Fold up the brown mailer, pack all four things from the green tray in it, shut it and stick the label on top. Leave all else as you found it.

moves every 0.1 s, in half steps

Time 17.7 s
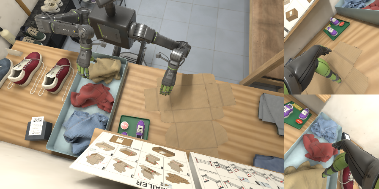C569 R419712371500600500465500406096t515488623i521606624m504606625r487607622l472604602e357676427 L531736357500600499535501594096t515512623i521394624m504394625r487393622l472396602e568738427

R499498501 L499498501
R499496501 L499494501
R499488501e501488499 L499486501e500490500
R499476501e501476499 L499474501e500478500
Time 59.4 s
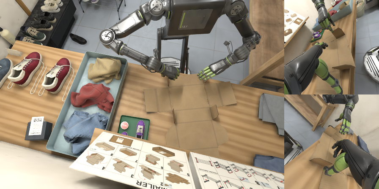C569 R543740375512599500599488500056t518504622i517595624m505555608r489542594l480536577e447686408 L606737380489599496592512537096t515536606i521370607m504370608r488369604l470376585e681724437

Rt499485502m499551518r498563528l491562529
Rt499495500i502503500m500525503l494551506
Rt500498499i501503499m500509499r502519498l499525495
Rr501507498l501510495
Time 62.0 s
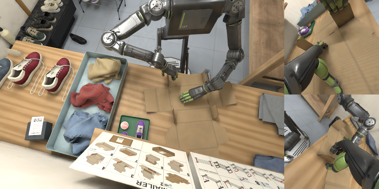C569 R540746380492600495600508501045t515517624i521577626m504577625r487578622l473579609e449687404 L581767350500600500597500524096t515536606i521370607m504369607r488369604l470376584e653731409

L503514503
L504514504m499502503
L504514504
hold
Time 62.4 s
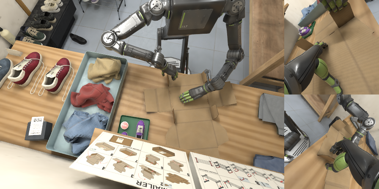C569 R540746380492600495600508501045t515517624i521577626m504577625r487578622l473579609e449686404 L582767350499600499597502524096t515537606i521370607m504368607r488369604l470376584e653731410

Lm499504504
R500502500i500499500r500497500l500497500
R504520499499500501500t500505500i500497500m500499500 L503516503
R507534499t500503500m500498500l500498500 L503520503
R504526499t500506499i500496499 L503524503m498504504
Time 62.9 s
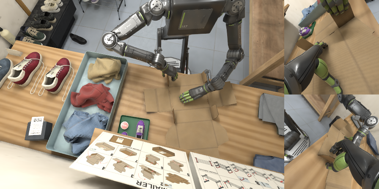C569 R540749380491599495600509501042t515519624i521575626m504576625r487575622l473577609e451689403 L581767350498600498597502524096t515537606i521370607m505369607r488369604l470376584e653732410

Rt499500500i500499500 L503526503m498505505
Rt500499500 L502530506
Ri500501500 L504532504
Rt500499500 L504532504
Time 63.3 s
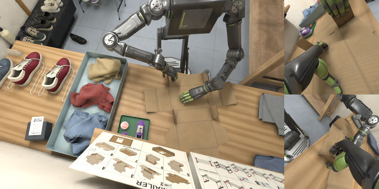C569 R541751380491599494600509501040t515520624i521574625m504575625r487575622l473577609e451689403 L581768350497600498597503524096t515537605i521370607m505369607r488369604l470376584e653732410

R500500497 L504534504t500499502m498505506
Lt500498502i499501500
Rt501514500i501494501m499494502
Rt502518499i501487497m500488496 Lm497506506
Rt502518498i501487497m500488496 Lt499498502
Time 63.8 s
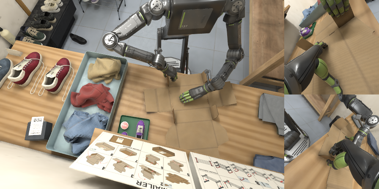C569 R541751380491599494600509501023t516530624i522568625m504569626r487575622l473577609e451689403 L581768350497600497597503523096t515537605i521370607m505369607r488369604l470376584e653732410

Rt503519496i500488496m501488495 Lt499498503m497506507
Rt502515496i499490497m500490496
Ri499491497m500490496 Li501500500
Rt501513496i499491497m500490495 Lt500497503m497507507
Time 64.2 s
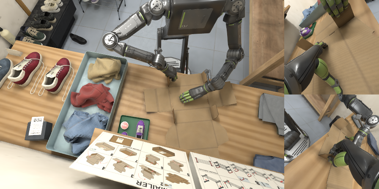C569 R541751380491599494600509501000t518543622i521557622m504558621r487575622l473577609e451689403 L581768350497600497597503523096t515537606i521371607m504369607r488369604l470376584e653732410

Rt502519494i499491497m501489494
Rt501521492
Rt501524489
Rt501525488
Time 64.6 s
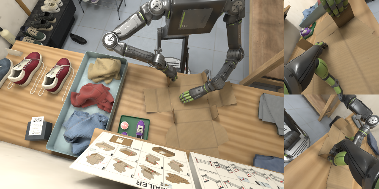C569 R541751380491599494600509501000t517544623i521556622m504558621r487575622l473577609e451689403 L581768350497600497597503523096t515537606i521371607m504369608r488369604l470376584e653732410

Rt501526487 Lt499497503m497508507
hold
R499500493
R499496487501500499500
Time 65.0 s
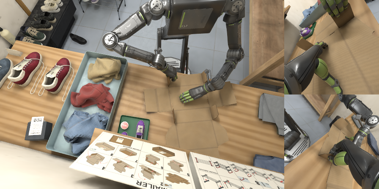C569 R541751380491599495600509501000t517545623i521557622m504559621r487575622l473577609e451689403 L581767350497600497597503523096t515537606i521371607m504369608r488369604l470376584e653732410

R500492479504500499500
R500492473506502500500 Lt500496503
R502490466506502500500
R504488459507500499500 Lm497509506
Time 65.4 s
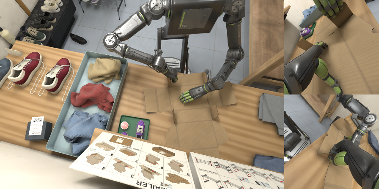C569 R541749376491600499600509502000t518545623i521557622m504559622r487575622l473577609e452689401 L581768350497600497597504523096t514537605i521371607m504369608r488369604l470376584e653732410

R504488451507500499500 L503536503
R505492448507502499500
R505496448507502499500 L507538505t501496504m500510507
R506500449506502500500 Lm501510507
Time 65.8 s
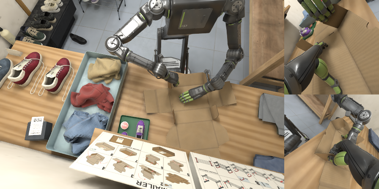C569 R542746368492599506600508502000t518545623i521557622m504559622r487575622l473577609e456689396 L581768350497600497597503524096t514537605i521370607m501368607r488369604l470376584e653732410

R506506449506502500500
R504512451507502499500e523504477 Lm502511508
R503518452508500501500e524502476 Lt501496504
R503524455507500502500 Lt501496504m502511508
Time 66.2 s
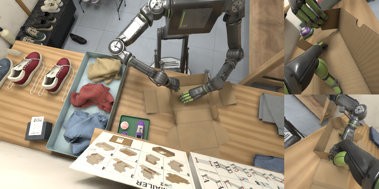C569 R543747360492599512600508503000t517545623i521557622m504560622r487575622l473577609e461689391 L581768349497600497597503524096t515537605i522370607m502368607r488369604l470376584e653731410

R503528458508502501500 Lt501496504m502512508
R504532462508502501500 Lm502512508
R502536466508500501500
R502538472507500502500 Lm502513508
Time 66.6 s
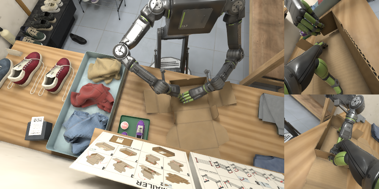C569 R544752351492598519600508503000t516545623i521557622m504560622r487575622l473577609e467692386 L581768349497600497597503524096t515537605i522370607m503368607r488369604l470376584e653731410

R501538477506502500500
R499536487506500500500
R499528496
L506538510m502514509
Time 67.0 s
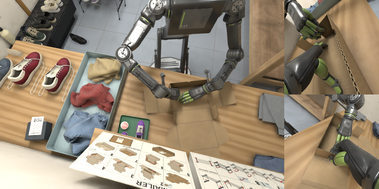C569 R544755349492597522600507504000t515545623i521557622m504560622r487575622l473577609e470694384 L581768349497600497597503524096t516537605i522370607m503368607r488369604l470376584e653731410

hold
hold
Rt500503499i500495499m500493497
Rt500501500i500499500m500499500 Lm503515509
Rt500498500i500502500m500502500r500502500l500502500
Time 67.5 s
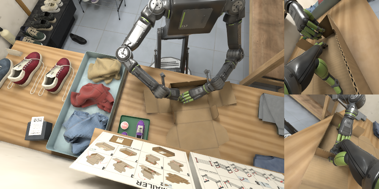C569 R544757349492597521600508504000t514542624i521556622m504559621r487575622l473577609e470694384 L581768349497600497597503524096t515537606i522370607m504368607r488369604l470376584e653732410

Rt501498499i500505500m500506501r500505500l500505500 Lt500495503
Rt500484500i500514502m500510502r500511500l500510500 Lm503516509
R502498496t500475500i500521503m500516503r500511500
R503486479493500501500t500480501i500515503m500511503r500504500l500503500
